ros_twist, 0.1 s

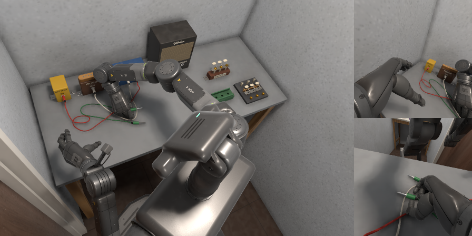R 435 -265 817, -27 -35 -89, -79 61 0, 11, tips 18 28 106, 18 65 108, 6 44 74, -10 40 66, -21 39 60. L 424 15 976, 48 -63 -60, -87 -44 -23, 96, tips 15 12 123, 21 -106 124, 4 -106 125, -13 -107 122, -28 -104 102. Base. Camera 13 231 1854, 20 -50 -85, -79 -59 16

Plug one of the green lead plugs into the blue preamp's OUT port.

right_twist: {linear: {x: 0.000, y: 0.000, z: 0.000}, angular: {x: 0.00, y: 0.00, z: 0.00}}
right_gripper: {position: 0.005}
right_thumb: {thumb_x: 0.000, thumb_y: 0.000, thumb_z: 0.000}
right_index: {index_x: 0.005, index_y: -0.012, index_z: -0.001}
right_middle: {middle_x: 0.000, middle_y: 0.000, middle_z: 0.000}
right_ring: {ring_x: 0.000, ring_y: 0.000, ring_z: 0.000}
right_little: {little_x: 0.000, little_y: 0.000, little_z: 0.000}
left_twist: {linear: {x: 0.000, y: 0.000, z: 0.000}, angular: {x: 0.00, y: 0.00, z: 0.00}}
left_gripper: {position: 0.096}
left_thumb: {thumb_x: 0.000, thumb_y: 0.000, thumb_z: 0.000}
left_index: {index_x: 0.000, index_y: 0.000, index_z: 0.000}
left_middle: {middle_x: 0.000, middle_y: 0.000, middle_z: 0.000}
left_ring: {ring_x: 0.000, ring_y: 0.000, ring_z: 0.000}
left_little: {little_x: 0.000, little_y: 0.000, little_z: 0.000}
cmd_vel: {linear: {x: 0.000, y: 0.000}, angular: {z: 0.00}}
